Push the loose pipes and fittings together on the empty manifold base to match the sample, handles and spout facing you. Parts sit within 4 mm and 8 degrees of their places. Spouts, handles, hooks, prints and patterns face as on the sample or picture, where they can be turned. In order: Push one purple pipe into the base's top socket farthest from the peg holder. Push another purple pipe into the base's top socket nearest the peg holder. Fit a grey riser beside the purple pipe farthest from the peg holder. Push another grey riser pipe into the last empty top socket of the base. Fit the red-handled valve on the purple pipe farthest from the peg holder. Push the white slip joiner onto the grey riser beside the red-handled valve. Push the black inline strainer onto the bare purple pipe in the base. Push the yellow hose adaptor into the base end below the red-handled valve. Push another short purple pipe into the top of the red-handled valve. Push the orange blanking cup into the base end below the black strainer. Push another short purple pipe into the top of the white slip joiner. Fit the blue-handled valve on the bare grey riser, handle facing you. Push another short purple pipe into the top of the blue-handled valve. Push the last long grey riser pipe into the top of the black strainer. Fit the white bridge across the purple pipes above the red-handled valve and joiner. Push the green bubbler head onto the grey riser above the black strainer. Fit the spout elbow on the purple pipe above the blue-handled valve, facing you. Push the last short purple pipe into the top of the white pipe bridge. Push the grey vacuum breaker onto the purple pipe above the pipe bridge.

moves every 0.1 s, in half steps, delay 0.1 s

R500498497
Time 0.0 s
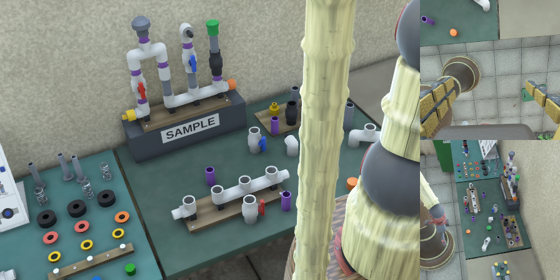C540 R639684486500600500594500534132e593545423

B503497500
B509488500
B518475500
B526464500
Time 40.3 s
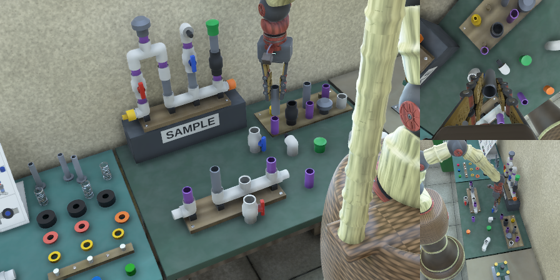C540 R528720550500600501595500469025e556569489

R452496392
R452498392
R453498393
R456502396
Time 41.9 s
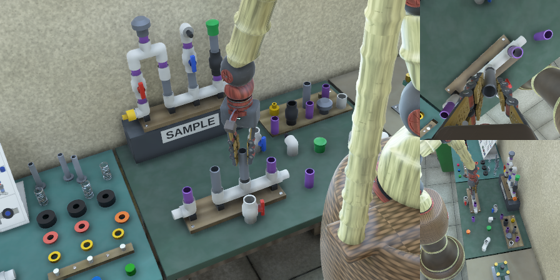C540 R503731499500600499595500470025e538568468

hold
R504498501
hold
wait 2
R503508500502500501500
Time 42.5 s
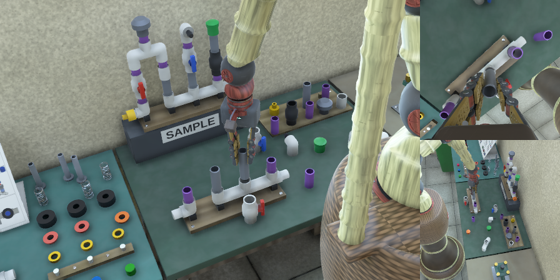C540 R503731499500600499595500470025e538568468

R503516500
R504520498
R502520497
R502524497
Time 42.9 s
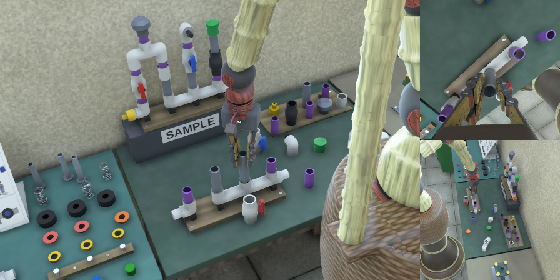C540 R503734499499600500595500470025e537570470

R504530498
R505536496
R505538496500500500500
R505530496
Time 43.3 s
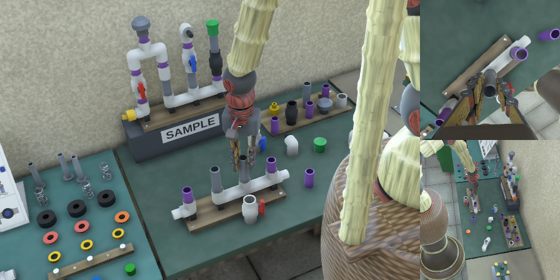C540 R503738499499600500595501470024e535574471

R505520496
R505518496
hold
R505516496
R504508498
R503500500500500500517
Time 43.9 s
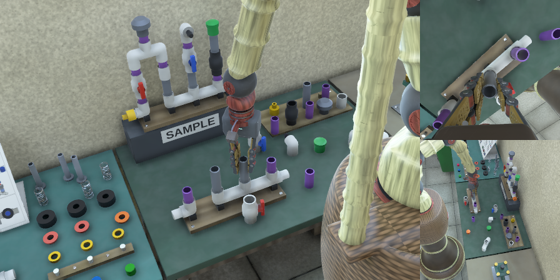C540 R503739499499600500595501470024e535574471

R503498500
hold
hold
hold
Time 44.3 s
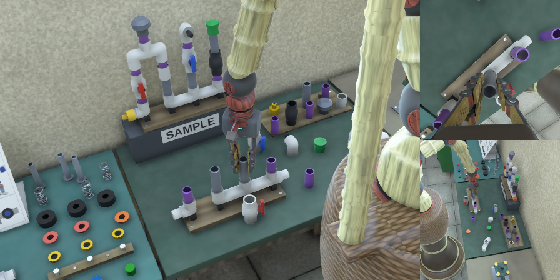C540 R503739499499600500595501470032e535574471

hold
R501496498
R501482498
R503466500
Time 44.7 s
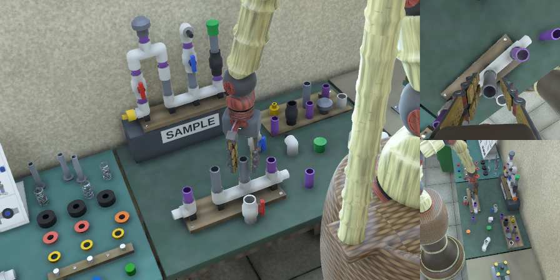C540 R503738499499600500595501470042e535573471

R503448500
R504444498500498500512
R503450492500490500500
R503466485498480499500
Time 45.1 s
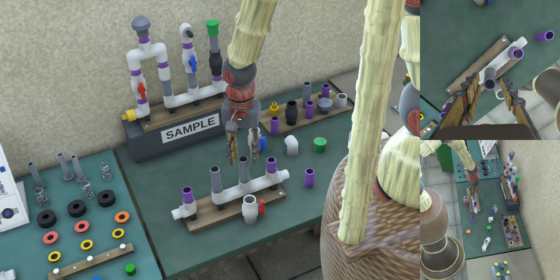C540 R504729499499600501596501471042e540565466

R505484476498470499500
R506500470500466500500
R507510466500464500500
R507514466500462500500
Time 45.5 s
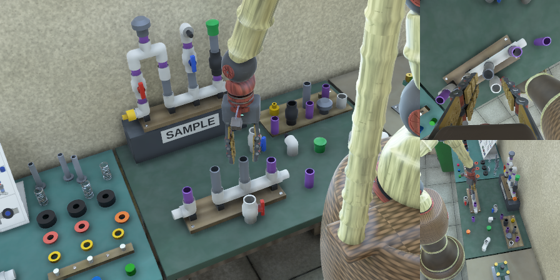C540 R504726494499600500600501492054e540564463

R508516469500462500500
R508518469500464500500
R506518470500464500500
R506520470500462500500
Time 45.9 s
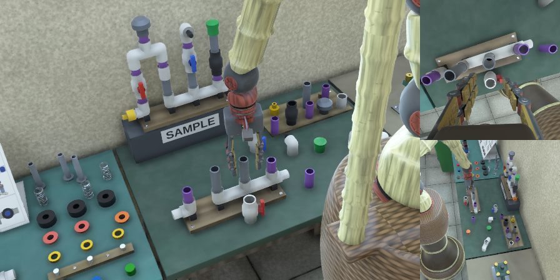C540 R505730488499600500598501518054e538565462

R507524473500462500500
R506526477499464502500
R505528479499464502500
R503528482500464500500
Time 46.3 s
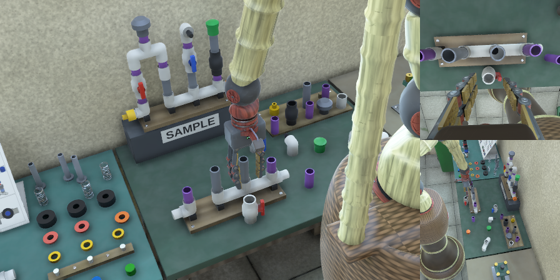C540 R505734483500600500591500541054e536567461

R503530485500464500500
R504532491500464500500
R505534493500464500500
R503530495500466500500
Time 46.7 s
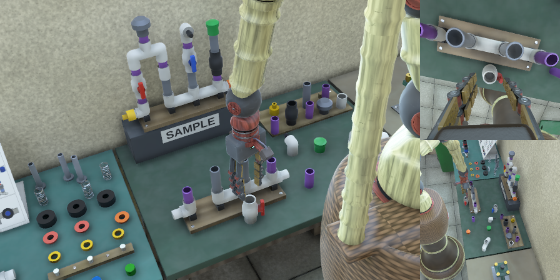C540 R506742480500600500576500565054e531574463

R502518497500478500500
hold
hold
R504500498
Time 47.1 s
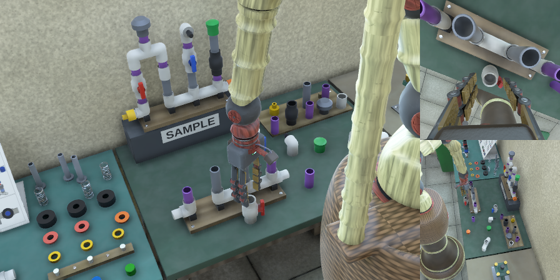C540 R505745480500600500567500575054e530576463

R503502500
R503514500
R503528500499500502487
R505538496
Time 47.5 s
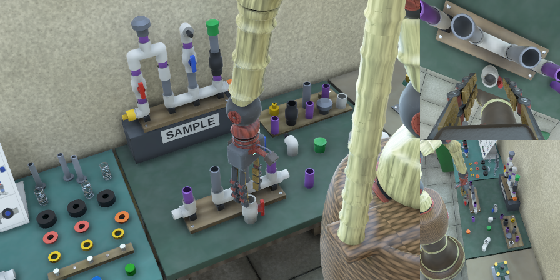C540 R506747480500600500567500574054e528578464

R501534498
R501522498
hold
hold
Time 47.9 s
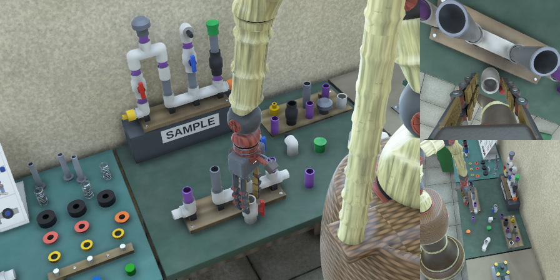C540 R506753480500600499567501574041e526583466

R503498500500500500460
R503498500
hold
hold
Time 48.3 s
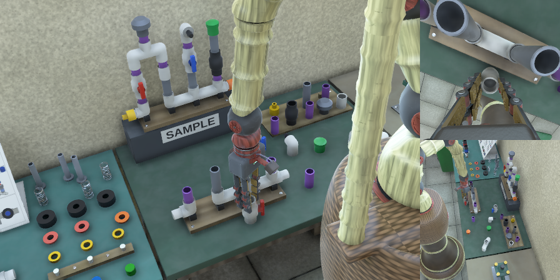C540 R506753480500600499567501574033e526583466

hold
hold
R503496500
R503482500
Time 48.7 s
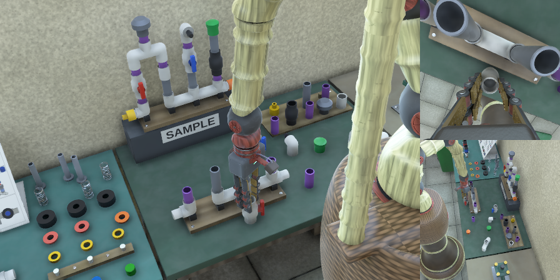C540 R506753480500600499567501574033e526583466

R501464498502502501500e519472484
R500446497502512501500e529458476
R499436494500522500500
R490434493498532499500
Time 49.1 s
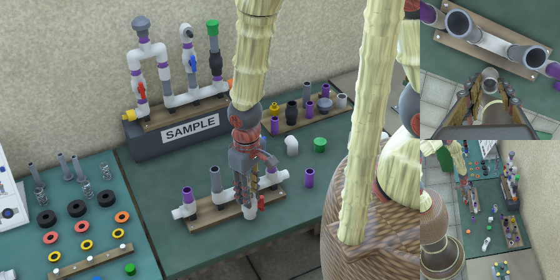C540 R506745479499600500571501571032e532575462

R482440487498536499500
R469446481500538500500
R464452475500540500500
R459460471500540500500
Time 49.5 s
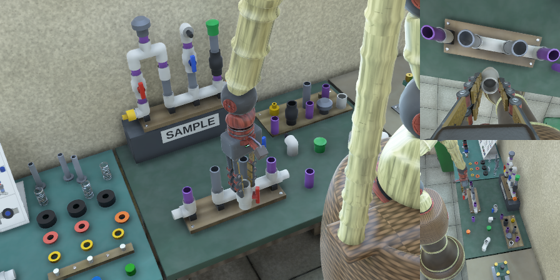C540 R501734477500600500586500551032e534567456

R455466470500538500500
R451470472500538500500
R447472477499540502500
R446472486499540502500
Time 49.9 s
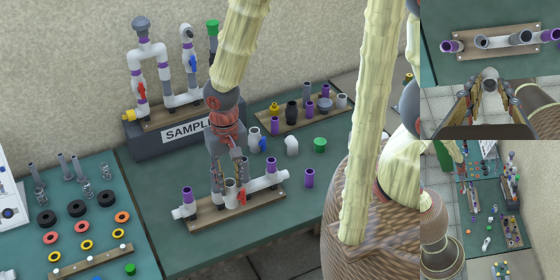C540 R491727471500600500597500525032e532564450

R443470497499538502500
R445468508500538500500
R448470517500538500500
R451472527500538500500
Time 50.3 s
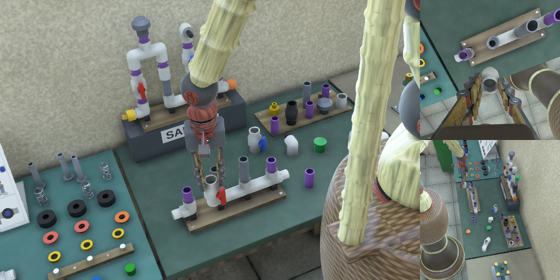C540 R479721471500600500600500498032e529563449

R452474532499540502500
R455480536499540502500
R453486538502538501500
R464504531502534501500
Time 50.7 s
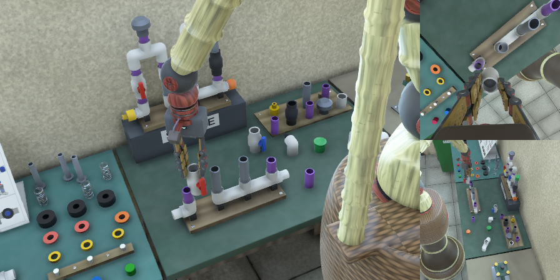C540 R469717478500600499595500470032e526565452

R475518521502530501500
R490518510502518501500
R498506503
hold
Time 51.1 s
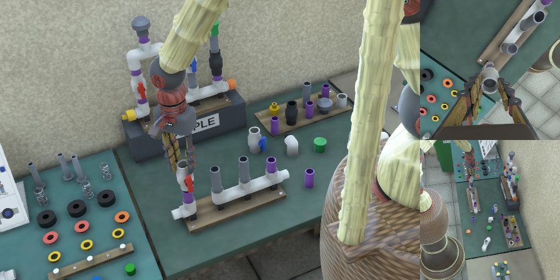C540 R464720483499600500589500454032e523569454

hold
hold
hold
R502506497
R502514497499502502500
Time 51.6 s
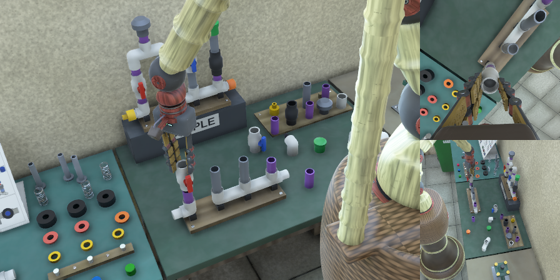C540 R464720483499600500589501454032e523569454

R502520497
R503520500
R504524498
R506530499
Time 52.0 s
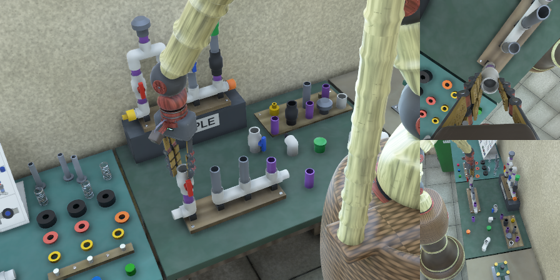C540 R464723482499600499588501453032e521571455

R507538497
R507542497
R507534497
hold
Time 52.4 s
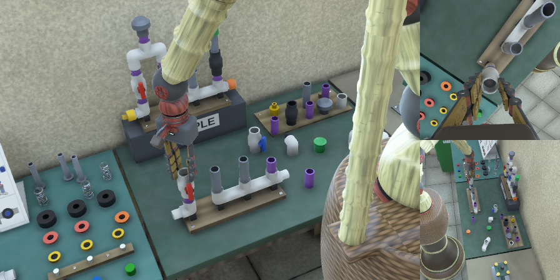C540 R464728482498600500588501453033e520574456

hold
R504508498
R504500498500500500516
R504498498
hold
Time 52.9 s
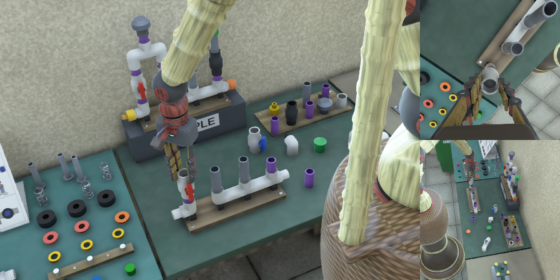C540 R464728482499600500588501453032e520574456

hold
hold
hold
R503494500
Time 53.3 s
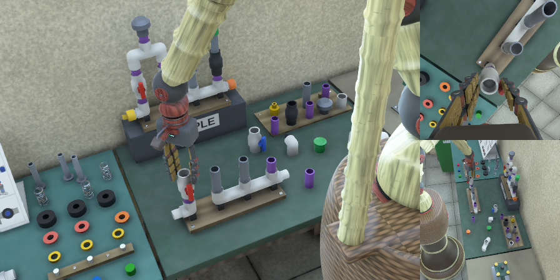C540 R464728482499600500588501453049e520574456

R503482500
R503464500
R507444505
R516434512
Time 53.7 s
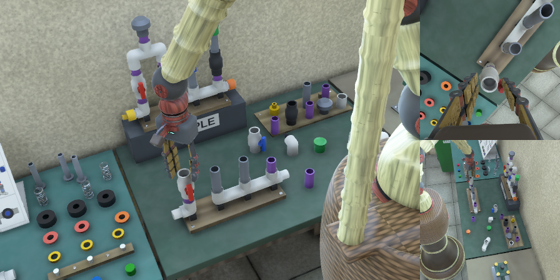C540 R464723482499600500588501453049e523569455

R540442533498502499500
R562458554498504499500
R578480570
R582496575501504498500
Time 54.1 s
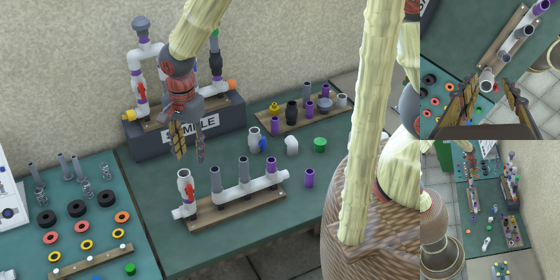C540 R473713491498600499588501452049e533562458

R583510573501504498500
R580516574501504498500
R583518573501504498500
R583520573501504498500
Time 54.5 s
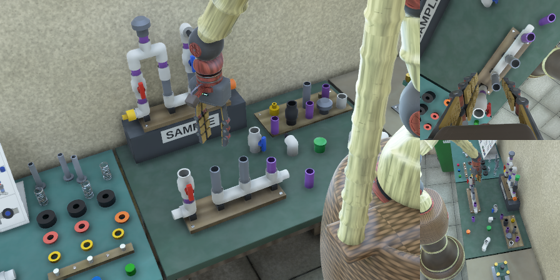C540 R489715506499600499586500450049e540563467

R583520573
R582520575503504500500
R582522575503504500500
R580522574501504498500
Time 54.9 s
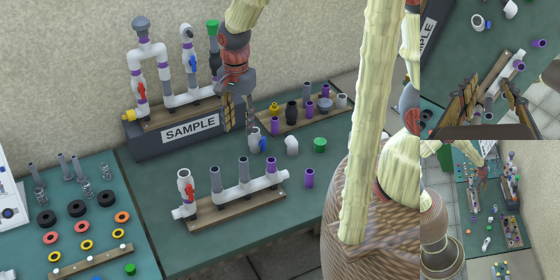C540 R506719521499600499585501447049e547565476

R580520574501504498500
R582520575
R582520575503504500500
R582520575
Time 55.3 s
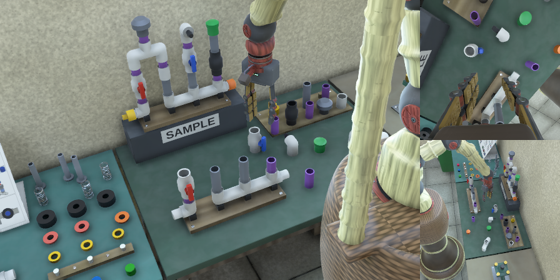C540 R523723536499600499584500445049e554569486

R582520575501504498500
R582522575501504498500
R580522574501504498500
R580520574501504498500
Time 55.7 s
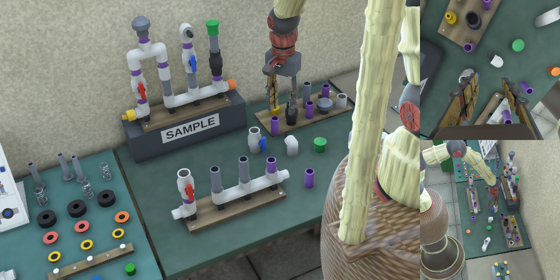C540 R539728551499600499582500443049e563574496

R579520576503504500500
R580520577503504500500
R580520574
R580520574501504498500
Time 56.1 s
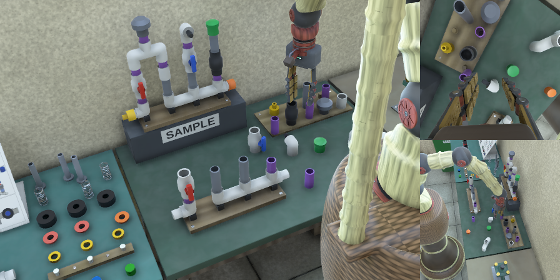C540 R554732565499600499581500441049e570580503

R580520574
R578522573501504498500
R577522572503504500500
R573524569503504500500
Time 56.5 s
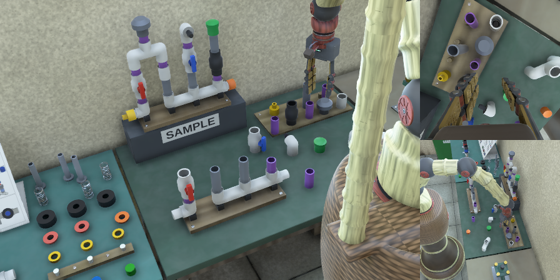C540 R572736582499600499579500439049e581591514

R570528567
R565534561501502498500
R558542553501504498500
R549546545
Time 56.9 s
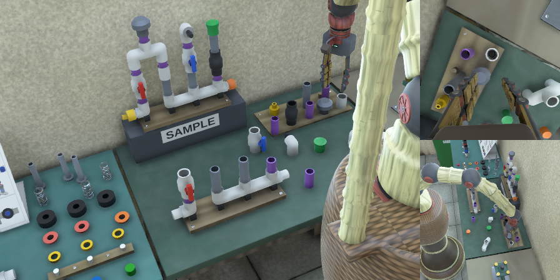C540 R587743595499600499578500437049e589603521

R534548529
R518544516503502500500
R505528506
hold
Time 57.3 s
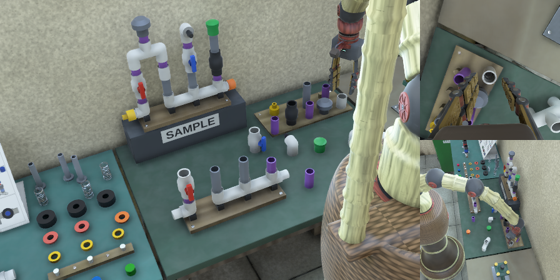C540 R593753601499600499577500436049e592612525

hold
hold
hold
hold
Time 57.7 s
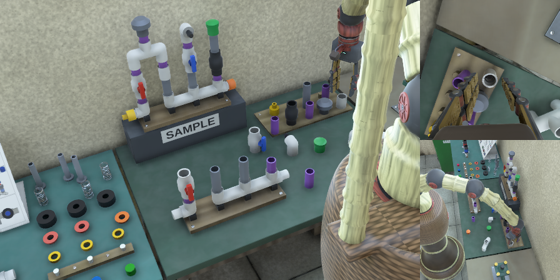C540 R593753601499600500576500436049e592612525

R498498496
R496498495
hold
hold
hold
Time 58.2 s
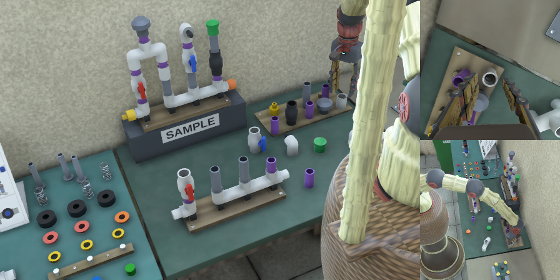C540 R593753600500600500577500436049e592612525

R501508498
R501518498
R500530497
R498534499500500500492
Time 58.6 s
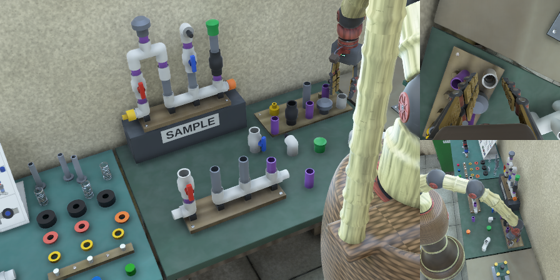C540 R593757601499600499576500436049e592615525

R500534497
R500526497
R500512497
R500504497
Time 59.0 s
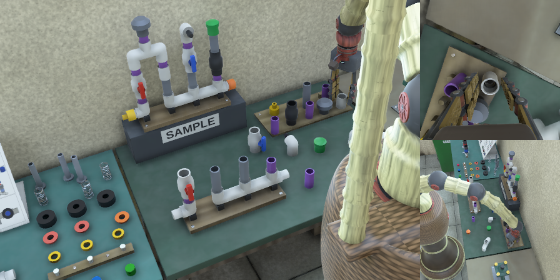C540 R593762600499600499576500436041e592619526

hold
R500498497500500500460
hold
hold
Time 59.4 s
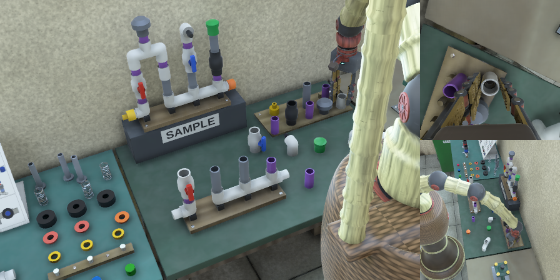C540 R593763600499600499576500436033e592619526

hold
hold
hold
R500494500
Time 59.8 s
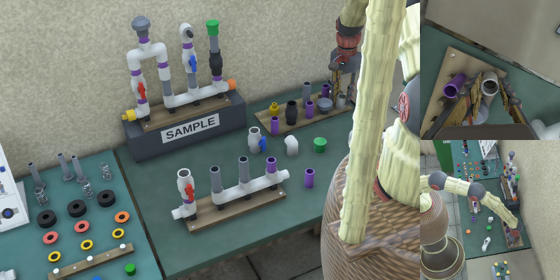C540 R593763600499600499576500436032e592619526

R500480500
R500462497
R494442491
R486430482
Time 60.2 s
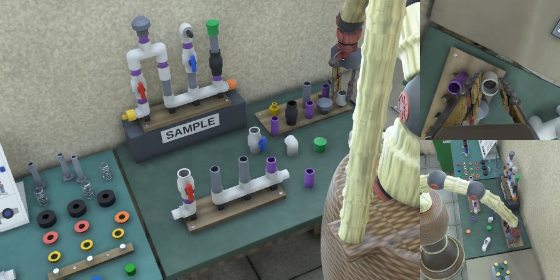C540 R593756600499600500576500436032e592614525

R467424464500498500500
R449430444
R433442428
R427454424
